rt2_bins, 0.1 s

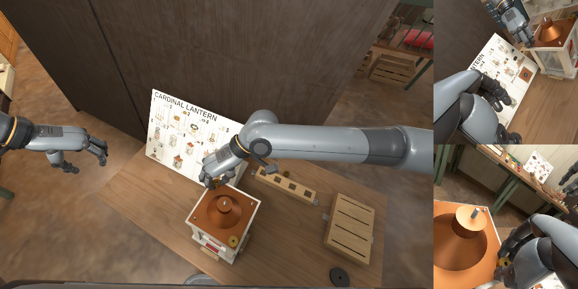R 389 4 1064, -2 4 -100, -27 96 5, 13, tips 17 31 123, 25 60 124, 6 62 125, -13 42 57. L 384 329 1168, 0 1 -100, -50 87 1, 45, tips 17 -16 123, 26 -77 125, 6 -77 125, -13 -40 66. Base. Head 1 53. Camera 123 1 1600, 61 1 -80, 2 -100 0

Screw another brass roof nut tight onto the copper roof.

0 128 128 128 128 128 114 255 128 128 128 128 128 128 128 128 128 128 128 128 128 128 128 128 128 128 137 128 128 128 128 128 128 128 128 128 128 128 128 128 128 128 128 128
